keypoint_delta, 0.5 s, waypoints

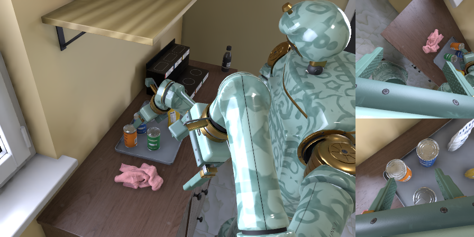R -82 681 823, -42 82 38, 66 0 75, 71. L 37 451 425, -38 90 21, -21 -30 93, 110. Base. Camera 1609, 3 63 78, 100 -5 0

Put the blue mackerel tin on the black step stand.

R448501564528510542569509490 L500500500 B500500500
